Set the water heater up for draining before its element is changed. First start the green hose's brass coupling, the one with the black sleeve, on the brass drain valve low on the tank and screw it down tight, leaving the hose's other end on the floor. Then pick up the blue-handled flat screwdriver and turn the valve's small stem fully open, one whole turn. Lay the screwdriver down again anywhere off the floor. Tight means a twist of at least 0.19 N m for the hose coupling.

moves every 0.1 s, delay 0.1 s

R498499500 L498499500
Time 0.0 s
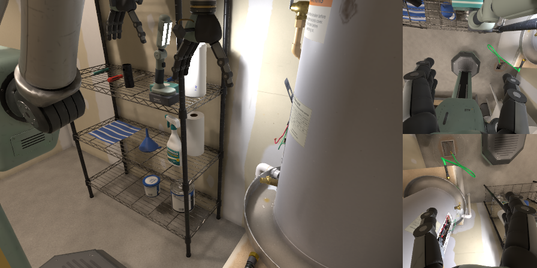C529 R504552416500600501417500555126t500425645i523574647m500574647r477574647e456485357 L436541500499600500584501445126t500576645i523426647m500426647r477426647e364485467

Rr500503499
Rr500511495 L498500499
Rr500517491
Rr500521487
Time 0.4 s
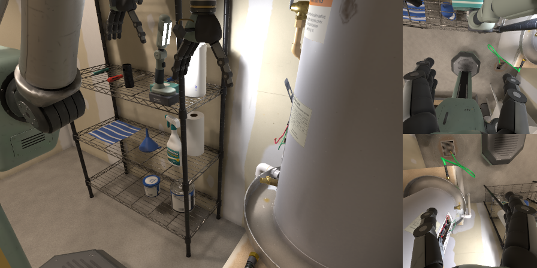C529 R504552416500600501417500555126t500425645i523574647m500574647r477580644e456485357 L436541500499600500584501445126t500576645i523426647m500426647r477426647e364485467

Rr500517489
Rr500512492
Rr500508494
hold
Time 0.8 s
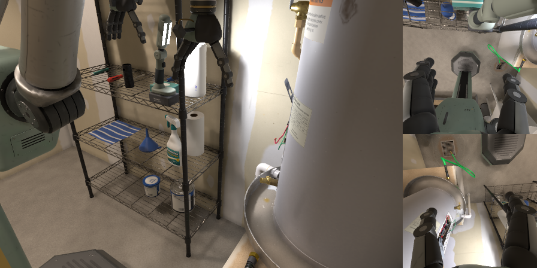C529 R504552416500600501417500555126t500424645i523574647m500574647r477600631e456485357 L436541500499600500584501445126t500576645i523426647m500426647r477426647e364485467

hold
R501508500502504502500t500504500i500496500m500496500e506504498
R504523500504510506500t500507500i500493500m500493500e515512492
R506537503505514509500t500510500i500490500m500490500e526520488
R506546509505515510500t500511500i500490500m500490500e530523491
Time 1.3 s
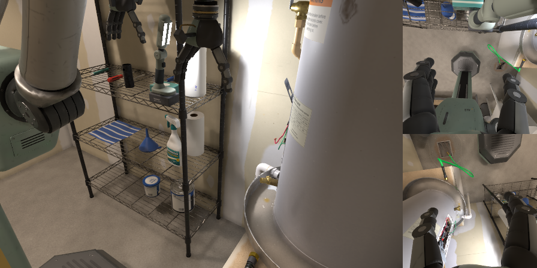C529 R505556416496600503421495561124t500428645i523570647m500570647r477603629e459488355 L436541500499600500584501445126t500576645i523426647m500426647r477426647e364485467

R505549514505514510500t500509500i500490500m500490500e533527494
R503551517504514511500t500508500i500490500m500490500
R503549518504514511500t500506499i500489499m500489499
R504549518504514511500t500506499i500489499m500489499
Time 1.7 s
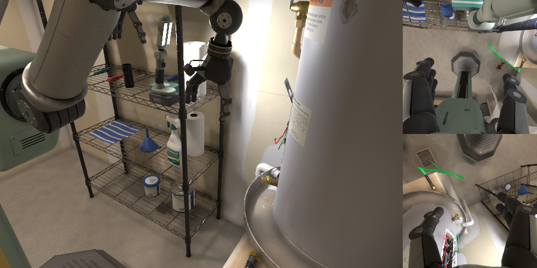C529 R507577422482598512438479575100t500439646i523557647m500557647r477603629e473499352 L436541500499600500584501445126t500576645i523426647m500426647r477426647e364485467

R504549518503514510500t500507500i500489500m500489500
R504548518503514510500t500508500i500489500m500489500
R504547518503514511500t500509500i500489500m500489500
R504545517503515511500t500509500i500488500m500488500
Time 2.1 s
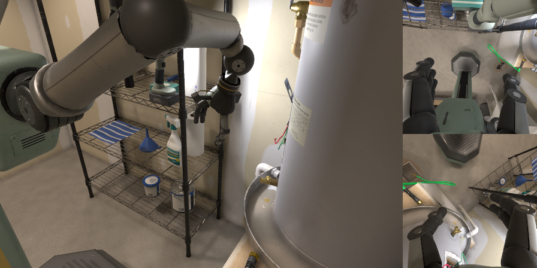C529 R509599430469593522459467585080t500446645i523544647m500544647r477603629e487516353 L436541500499600500584501445126t500576645i523426647m500426647r477426647e364485467

R505544515502515511500t500509499i500488500m500488500
R505541513503515510500t500509499i500488500m500488500
R505540511503516510500t500509500i500495500m500495500
R506536509503516509500t500510500i500495500m500495500
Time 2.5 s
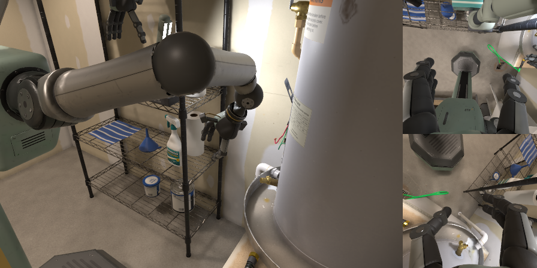C529 R512619437460585533486459590057t500456645i523531647m500531647r477603629e496532355 L436541500499600500584501445126t500576645i523426647m500426647r477426647e364485467

R507535507503516509500t500511500
R507532506503516509500t500512500i500498500m500498500
R507530503504516509500t500504499i500496499m500496499r500499500
R507529501504517508500t500513497i500488497m500488497r500497502
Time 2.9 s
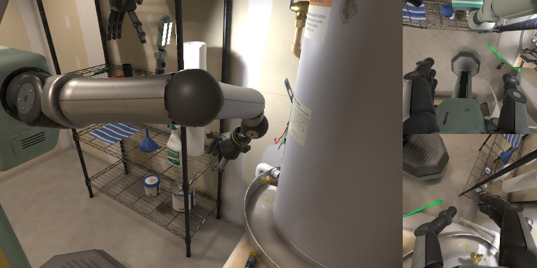C529 R515634441457578546514455588042t500467645i523526646m500526646r477603629e498545354 L436541500499600500584501445126t500576645i523426647m500426647r477426647e364485467

R507527498504517507500t500501500i500501500m500501500r500501499
R507524495504517507500t500502500i500501500m500501500r500502499
R507522492504517506500t500499502i500506502m500506502
R507521490504518506500t500500501
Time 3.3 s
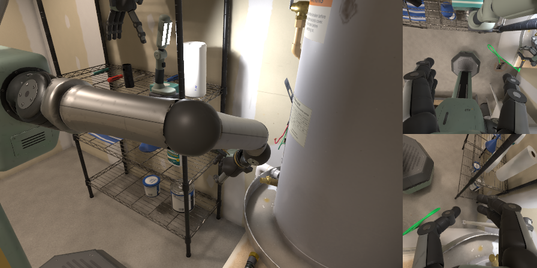C529 R519647441461570560540454579033t500472644i523523646m500523646r477603629e497556349 L436541500499600500584501445126t500576645i523426647m500426647r477426647e364485467

R508518488504518506500
R508516485504518505500i500501500m500501500r500501499
R507514482503518505500
R506514479503518505500
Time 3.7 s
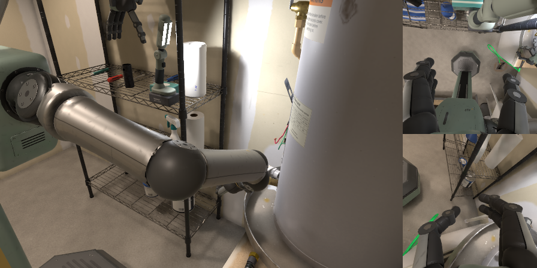C529 R524655436473563573563454562035t500472645i523525647m500525647r477602630e490572338 L436541500499600500584501445126t500576645i523426647m500426647r477426647e364485467

R506513476504518504500
R506511474504517504500
R507510470504518504500
R507508469504518503500e468517479
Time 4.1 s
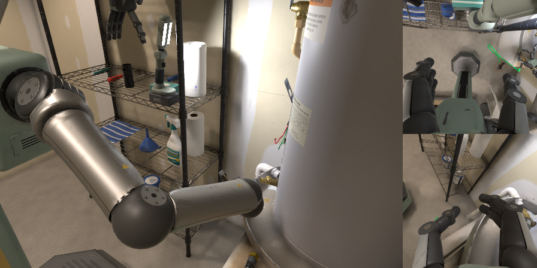C529 R527662426490557581581457540036t500472645i523526647m500526647r477602630e477586327 L436541500499600500584501445126t500576645i523426647m500426647r477426647e364485467

R505508466503518504500
R505506463503518504500
R505506461503518504500
R504506459503518505500e461519489
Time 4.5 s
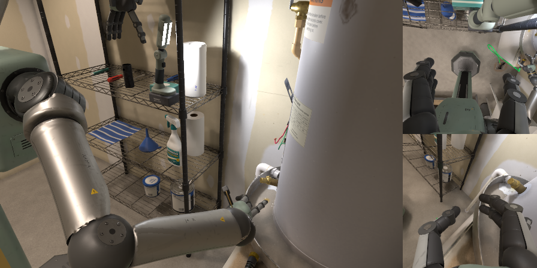C529 R531665411509553584591461515036t500472645i523526647m500526647r477602630e462592318 L436541500499600500584501445126t500576645i523426647m500426647r477426647e364485467

R503505458504518505500e460520492
R502505458503518505500
R502506457503518506500
R502505459503517506500
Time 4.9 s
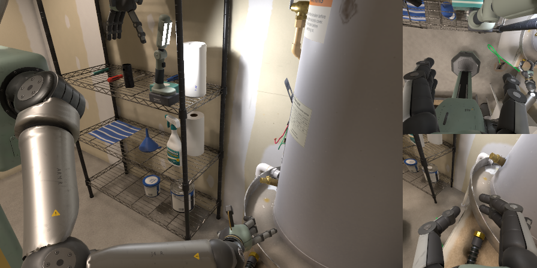C529 R533668393528550582594468488036t500472645i523526647m500526647r477602630e445599314 L436541500499600500584501445126t500576645i523426647m500426647r477426647e364485468

R502506461503517506500
R501507467503517507500
R501508476503516507500
R502508486503515506500
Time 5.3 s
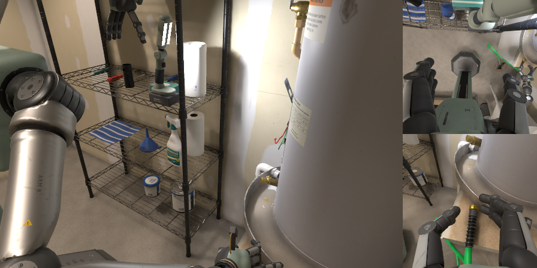C529 R534671376543550575590479463036t500472645i523526647m500526647r477602630e433603313 L436541500499600500584501445126t500576645i523426647m500426647r477426647e364485468

R502506495502510504500
hold
hold
R498499500500500500500
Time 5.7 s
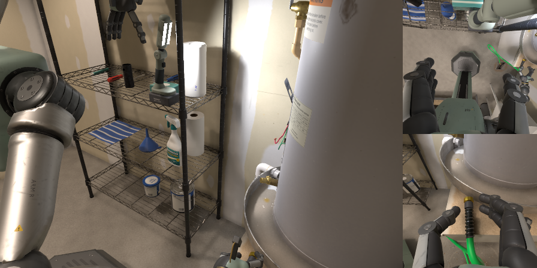C529 R535674372551551570585486449036t500472645i523526647m500526647r477602630e428606314 L436541500499600500584501445126t500576645i523426647m500426647r477426647e364485468

hold
R500500501
R503507505
R506515510
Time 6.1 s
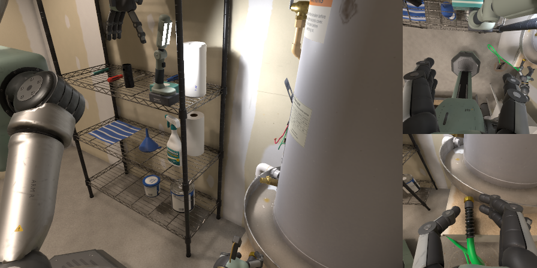C529 R535675373551551570585486449036t500472645i523526647m500526647r477602630e428607314 L436541500499600500584501445126t500576645i523426647m500426647r477426647e364485467

R508518512500501500500
R508517512
R506515510
R504513508
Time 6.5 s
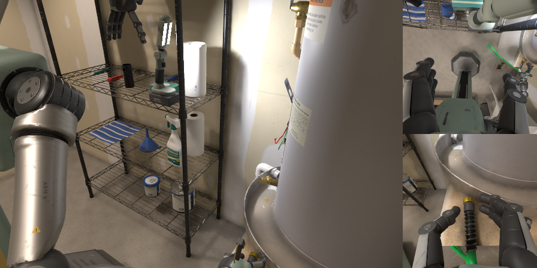C529 R539683378551551569584486448036t500472645i523526647m500526647r477602630e433611319 L436541500499600500584501445126t500576645i523426647m500426647r477426647e364485467

R503510507
R503507505
hold
R500500501500501499500
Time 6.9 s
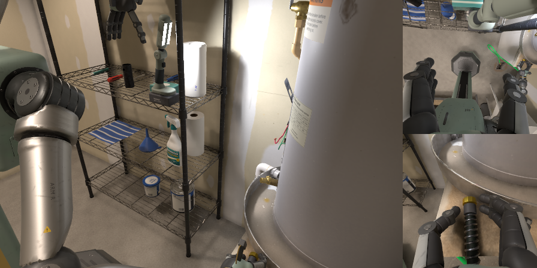C529 R540687380551551569584486448036t500472645i523526647m500526647r477602630e436614322 L436541500499600500584501445126t500576645i523426647m500426647r477426647e364485468

hold
R499498500500500500500
Rt500502500i500498500m500498500r500501499
R500500500t500505500i500495500m500495500
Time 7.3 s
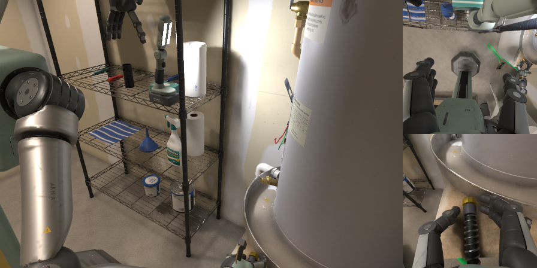C529 R540687381552551569584486448036t500472645i523526647m500526647r477602630e436615322 L436541500499600500584501445126t500576645i523426647m500426647r477426647e364485468

R500502501
Rt500505500i500495500m500495500
Rt500505500i500495500m500495500
Rt500505500i500495500m500495500
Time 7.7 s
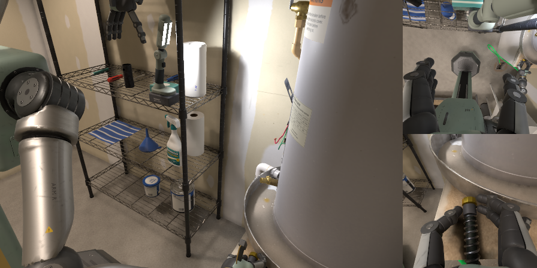C529 R541688381551551569584486448025t500477645i523521647m500521647r477601631e436615322 L436541500499600500584501445126t500576645i523426647m500426647r477426647e364485467

Rt500505500i500495500m500495500
Rt500499500i500495500m500500499
Ri500495500
Ri500495500m500500499
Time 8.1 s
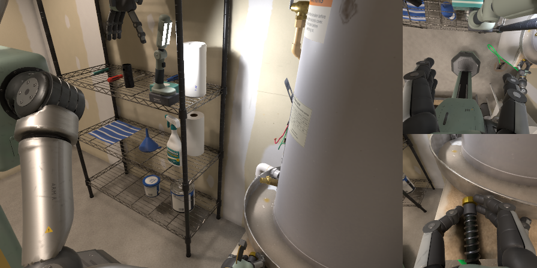C529 R541688381551551569584486448023t500479645i523515647m500520647r477601631e436615322 L436541500499600500584501445126t500576645i523426647m500426647r477426647e364485467

Ri500495500
Ri500495500
Ri500495500
Ri500495500
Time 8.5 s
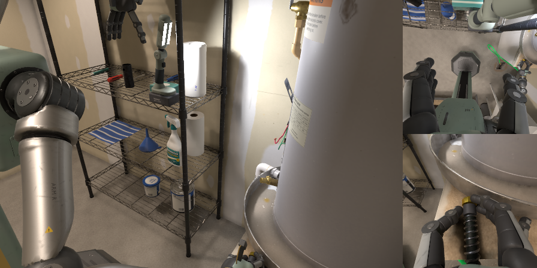C529 R541688381551551569584486448024t500478645i523509647m500520646r477601631e436615322 L436541500499600500584501445126t500576645i523426647m500426647r477426647e364485467

Rt500507498i500496498m500496499r500501499
R498498500t500516494i500489494m500488496r500498501
Ri500490495m500489497r500494505
Rt500515494i500489495m500490497r500493506
